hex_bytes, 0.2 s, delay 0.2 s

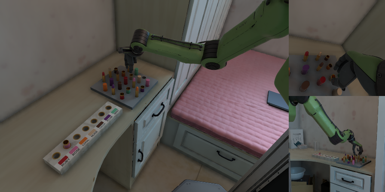R -40 509 768, 0 100 -1, -29 0 96, 24, tips 15 27 124, 23 67 125, 6 66 125, -10 40 66. Camera 601, 4 67 74, 100 -6 0

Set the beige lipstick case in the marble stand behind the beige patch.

800800800800800800BFC800800800800800800800800800800800800
